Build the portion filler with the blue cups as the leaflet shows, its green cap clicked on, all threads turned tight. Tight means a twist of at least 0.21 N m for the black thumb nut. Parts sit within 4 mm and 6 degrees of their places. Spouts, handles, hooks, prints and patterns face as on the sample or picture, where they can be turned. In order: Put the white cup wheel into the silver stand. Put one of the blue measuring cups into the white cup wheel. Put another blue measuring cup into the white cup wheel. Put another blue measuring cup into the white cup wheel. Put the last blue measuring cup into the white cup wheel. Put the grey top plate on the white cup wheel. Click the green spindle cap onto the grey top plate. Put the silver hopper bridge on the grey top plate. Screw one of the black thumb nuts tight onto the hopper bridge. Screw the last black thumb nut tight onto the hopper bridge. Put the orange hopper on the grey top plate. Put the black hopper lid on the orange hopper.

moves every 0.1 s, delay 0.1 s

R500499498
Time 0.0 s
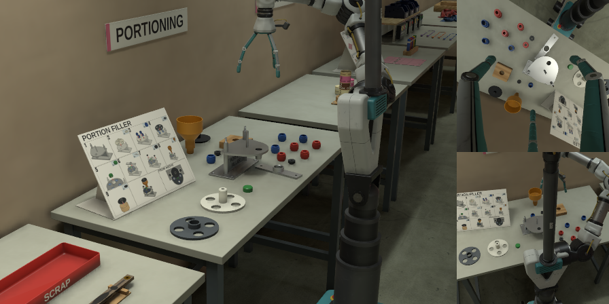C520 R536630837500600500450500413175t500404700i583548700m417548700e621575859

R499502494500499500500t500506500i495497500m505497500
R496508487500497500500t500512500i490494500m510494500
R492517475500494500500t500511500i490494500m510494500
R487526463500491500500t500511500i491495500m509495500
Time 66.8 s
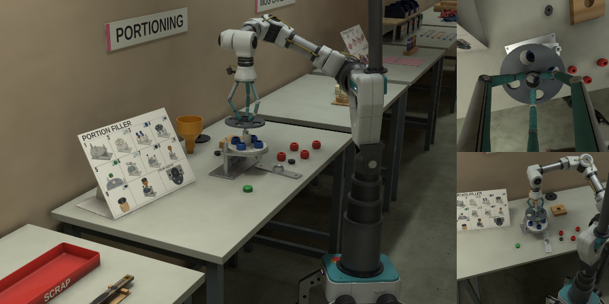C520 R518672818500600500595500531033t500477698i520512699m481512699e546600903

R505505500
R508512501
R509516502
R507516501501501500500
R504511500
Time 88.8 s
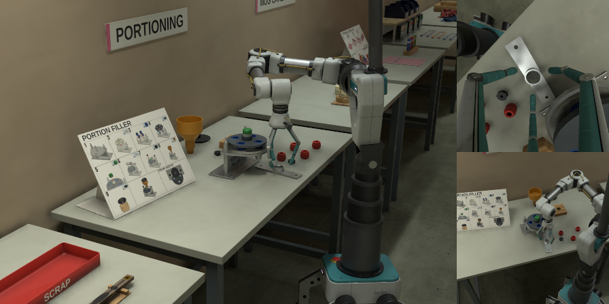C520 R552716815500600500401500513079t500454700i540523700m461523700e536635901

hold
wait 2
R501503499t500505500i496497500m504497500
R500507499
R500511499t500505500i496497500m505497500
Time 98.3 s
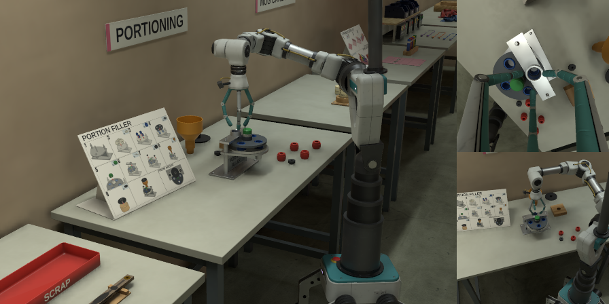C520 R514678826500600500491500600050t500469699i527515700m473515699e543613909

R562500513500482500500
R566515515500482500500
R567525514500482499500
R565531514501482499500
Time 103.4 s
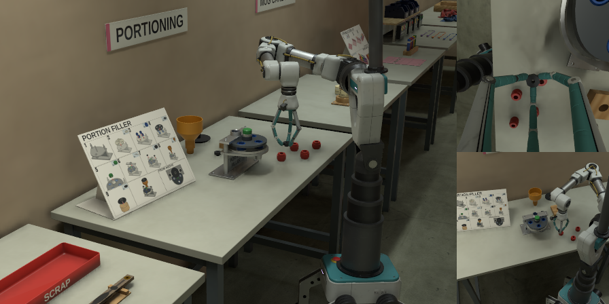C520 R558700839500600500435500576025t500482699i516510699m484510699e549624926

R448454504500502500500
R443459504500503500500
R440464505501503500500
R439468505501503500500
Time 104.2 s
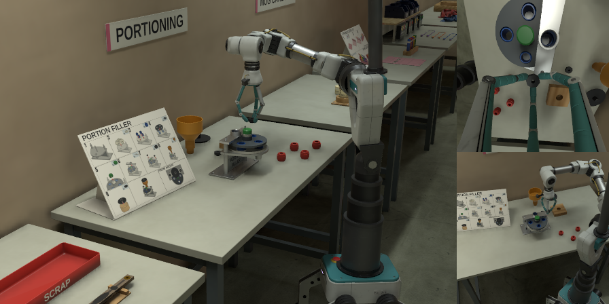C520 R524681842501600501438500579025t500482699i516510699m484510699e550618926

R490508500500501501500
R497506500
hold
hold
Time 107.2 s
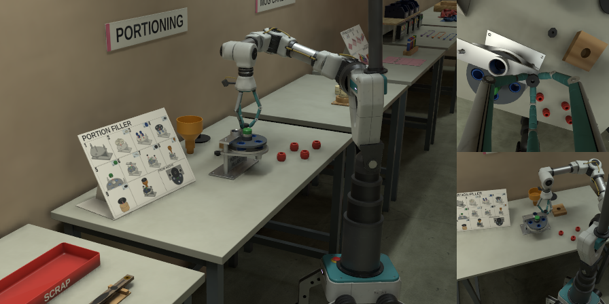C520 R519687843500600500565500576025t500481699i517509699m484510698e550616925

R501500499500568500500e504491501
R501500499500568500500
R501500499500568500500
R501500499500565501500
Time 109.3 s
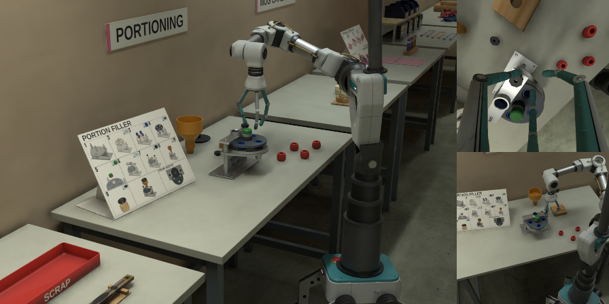C520 R529687844500600500591501460052t500464700i527516700m474515699e555609928

R500499470t500507499
R485498472t500504499
R477498482
R476498498t500497500
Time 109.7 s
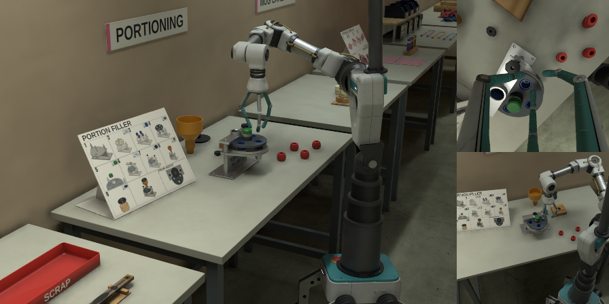C520 R529687835500600500592500460047t500473698i527516700m473516699e551608921

R479499510t500496501
R486499518t500497501
R494500522
R504500524t500495501
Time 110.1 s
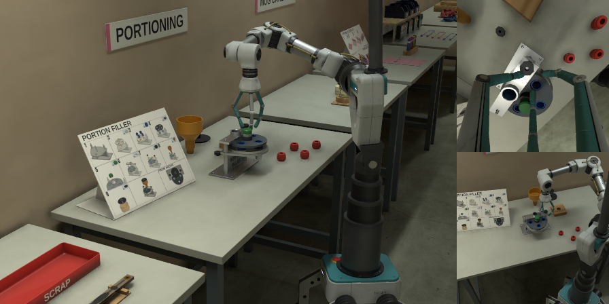C520 R522687837500600500592500461049t500470699i527516700m473516699e550610921

R514500522
R522499514
R526499504t500503500
R525499492t500504500e502495499
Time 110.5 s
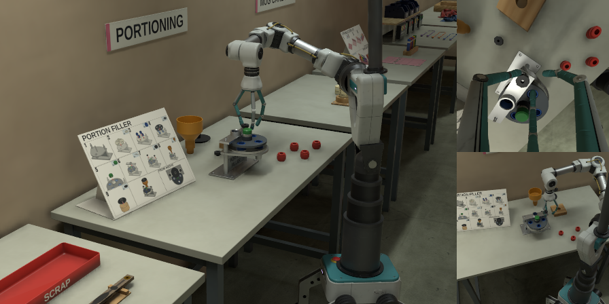C520 R526687844500600500592500460053t500465700i527516700m473516699e554611928

R521499482t500505500
R511499474t500506499
R499499470
R486499473
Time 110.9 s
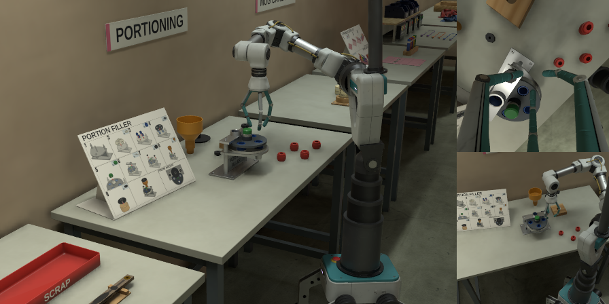C520 R532687840500600500591500460048t500471699i527516700m473516699e554609926

R477499483
R476499498t500496500
R479499510t500495501
R486499518
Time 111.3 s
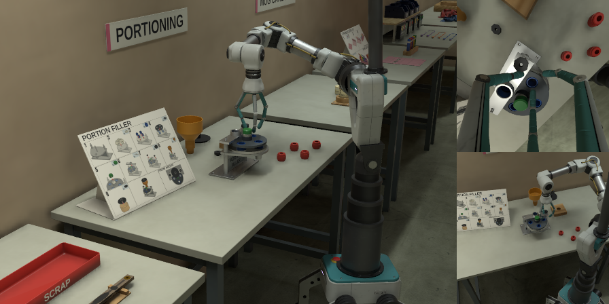C520 R525687835500600500592500460049t500471699i527516700m473516699e550609920

R494500522t500496501
R504500524
R514500522
R521499513
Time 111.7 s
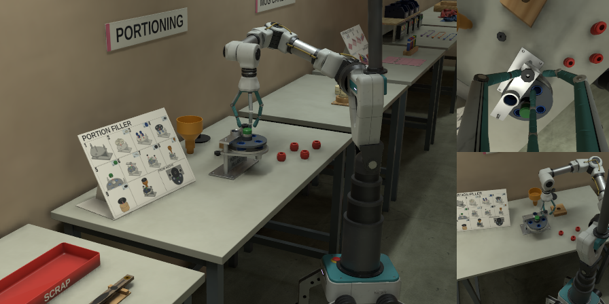C520 R523687841500600500592500461053t500465700i527516700m473516699e552611925

R525499504t500504499
R525499492e502495500
R521499482t500505499
R512499474
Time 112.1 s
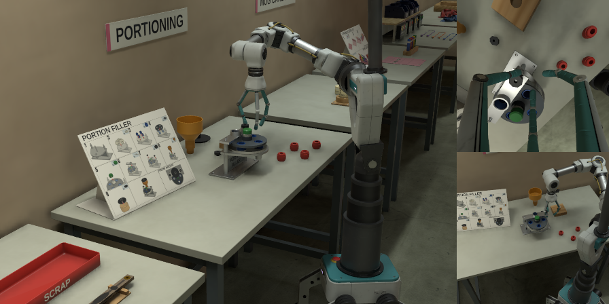C520 R529687844500600500592500460053t500465700i527516700m473516699e555610928

R500499470t500506499
R486499471t500505499
R476498481
R476498497t500497501
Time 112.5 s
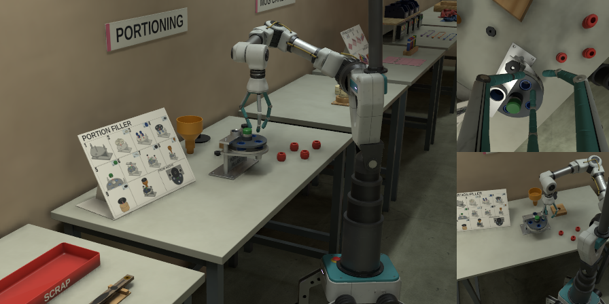C520 R528687835500600500592500460047t500473698i527516700m473516699e550609920

R479499509t500496501
R486500518t500497501
R494500522t500496501
R504500524t500495501
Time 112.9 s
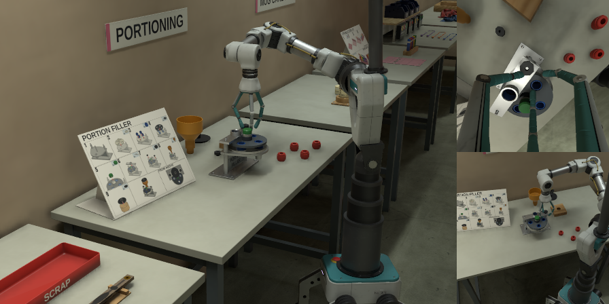C520 R522687837500600500592500461049t500470699i527516700m473516699e550610921

R514500522
R522499513
R525499504t500504499
R525499492t500504499e502495499
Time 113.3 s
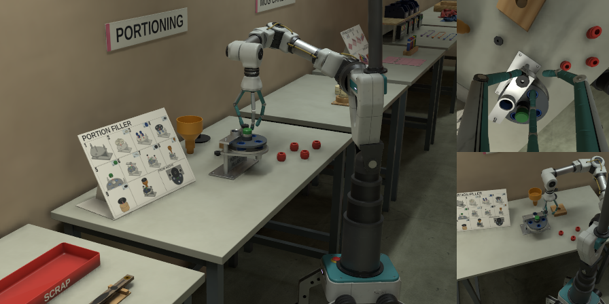C520 R526687844500600500592500460053t500465700i527516700m473516699e554611928

R521499482t500505499
R512499474t500506499
R500498470t500506499
R486498472
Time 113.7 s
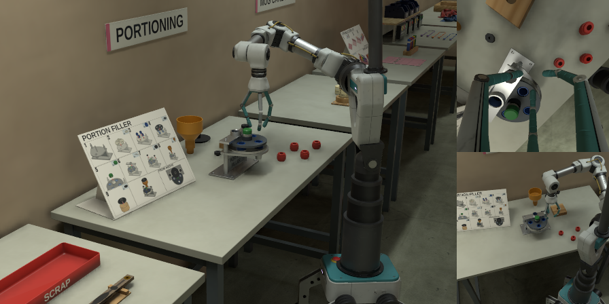C520 R532688841500600500591500460049t500471699i527516700m473516699e554609926

R477499482
R476499498t500497501
R478499510t500496501
R483499520t500497501
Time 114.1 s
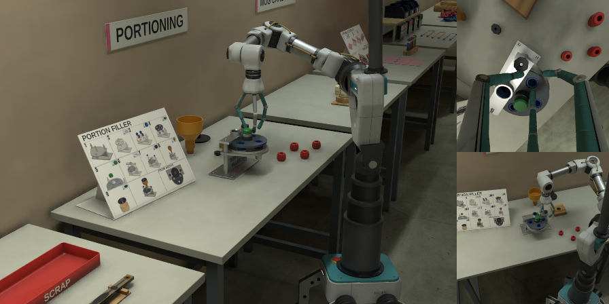C520 R524687835500600500592500460047t500473699i527516700m473516699e550609920

R486500525
R492500522t500495501
Rt500498500
Rt500499500
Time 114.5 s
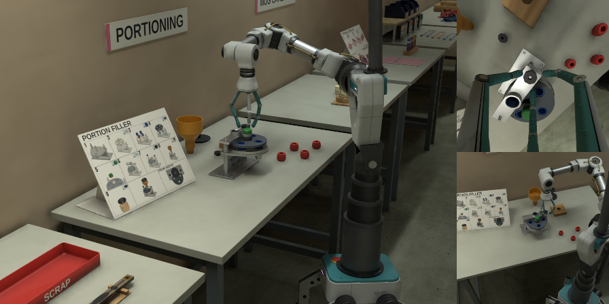C520 R521688843500600500592500460051t500467700i527516700m473516699e552611925

Rt500501500
hold
hold
hold
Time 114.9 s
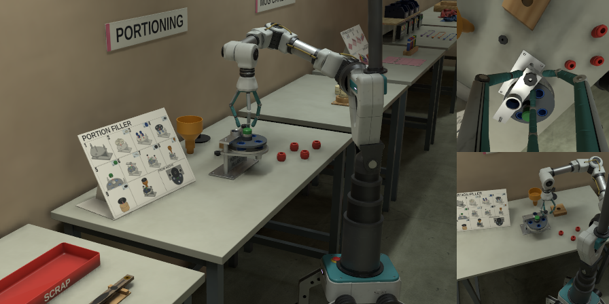C520 R520688842500600500592500460050t500468700i527516700m473516699e552611925

R504499497
R508498497
R513498501
R517498506
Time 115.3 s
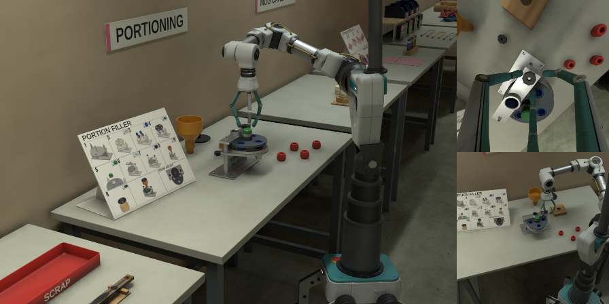C520 R522687842500600500592500460050t500468700i527516700m473516699e552611925

R521499507t500501499
R525499503e508498510
R525499493t500505499e503496502
R522499483t500507499e497495493
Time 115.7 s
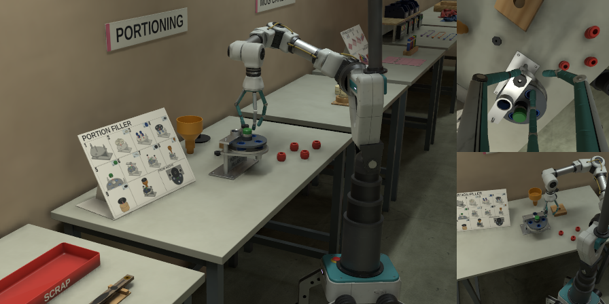C520 R527687844500600500592500460054t500463700i527516700m473516699e554611928

R512499474t500508499e491495484
R500499469t500509499
R486499471t500505499
R477499482
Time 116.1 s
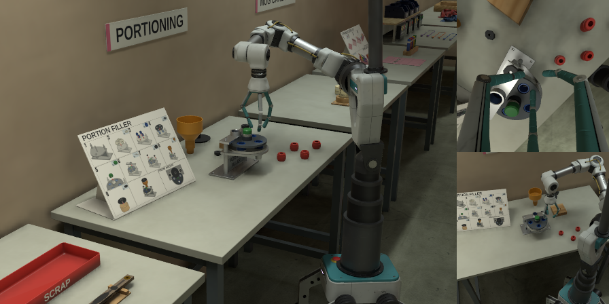C520 R530687836500600500592500460047t500474699i527516700m473516699e551608921

R476499498t500497500
R478499510t500495501
R483499520t500496501
R486499524t500495501
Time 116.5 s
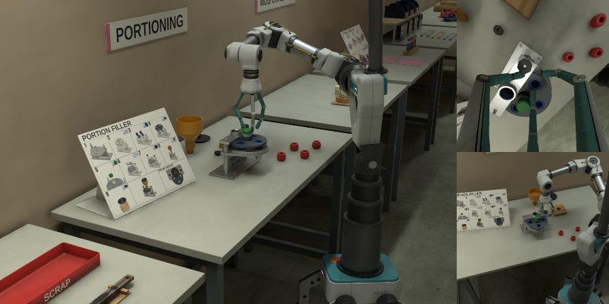C520 R523687836500600500592500460047t500473699i527516700m473516699e550609920

R492500521t500495501
R497499513
hold
Rt500501500
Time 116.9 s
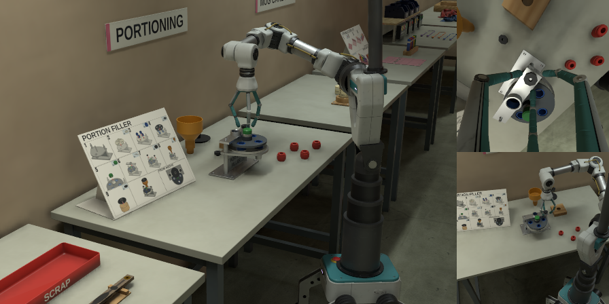C520 R520688843500600500592500460051t500467700i527516700m473516699e552611925

R501499498
hold
hold
R499500500t500503500i497498500m502499500
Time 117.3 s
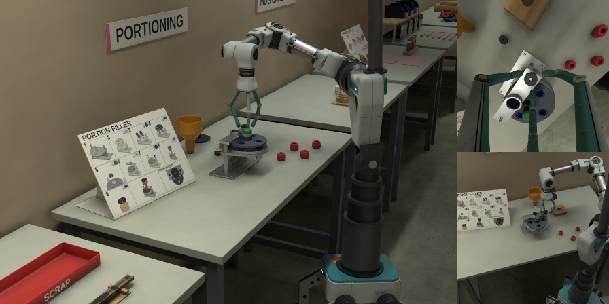C520 R520688842500600500592500460050t500468700i527516700m473516699e552611925

R497500501500496500500t500506500i495497500m504498500
R497500501500478500500m504498500
R498499500500456500500t500503499i496498499m503498499e499508503
R500499499500438500500t500501500i499500500m501499500
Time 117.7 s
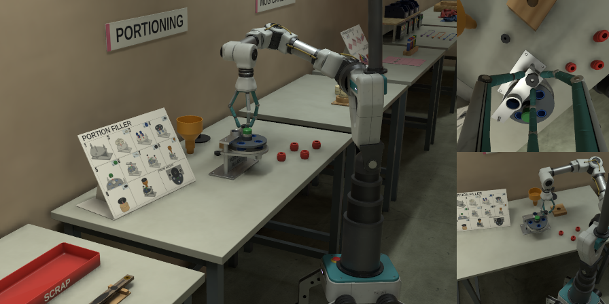C520 R519688843500600500596500471040t500474700i522513700m477514699e552611925

R500499499500430500500
R501499499500428500500i501500500e498511503
R501499499500428500500
R501498499500427500500
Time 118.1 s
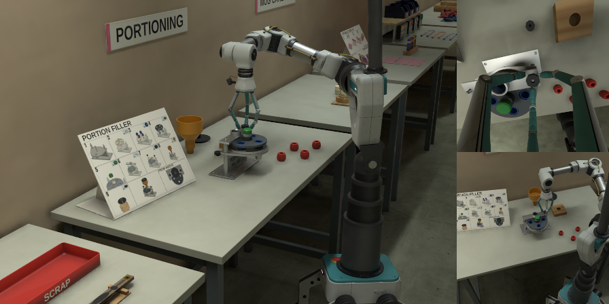C520 R519688843500600500585500553039t500474700i522513699m477513699e551615925

R501499499500427500500
R501499499500427500500e499510504
R501500499500427500500
R502499499500427500500
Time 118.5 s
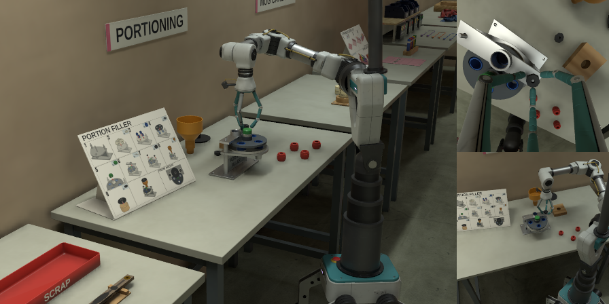C520 R519688843500600500530500595039t500474700i522513699m477513699e550618926

R502499499500427500500e498510502
R501499499500427500500
R501499499500427500500
R501499499500427500500e499509502
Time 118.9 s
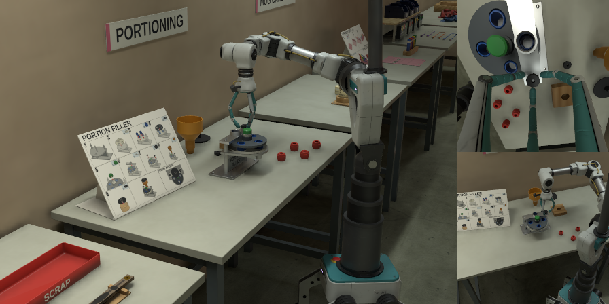C520 R519688843500600500452500588039t500474700i522513699m477513699e549621926

R501499499500427500500
R501499499500427500500
R501498498500427500500e499507501
R501499499500427500500
